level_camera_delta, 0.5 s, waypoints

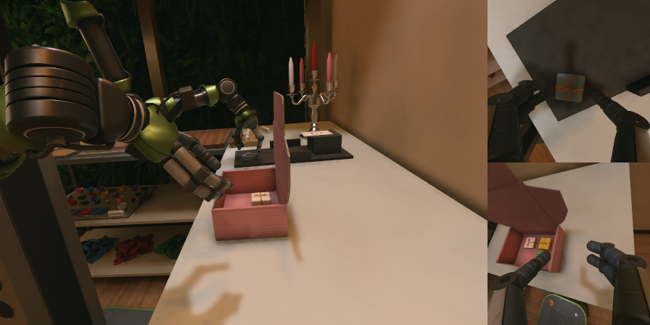R -58 146 400, 64 70 30, 19 23 -95, 54, tips 0 -36 145, 12 35 146, -12 35 146. L 0 267 1023, 4 97 22, 83 9 -55, 67, tips 0 43 145, 12 -41 146, -12 -41 146. Base. Camera 331, -3 31 95, 100 8 0

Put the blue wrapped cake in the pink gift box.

R500500500500500500501t500500500i500500500m500500501 L500533499500500500501t500500500i500500500m500500500 B500500500
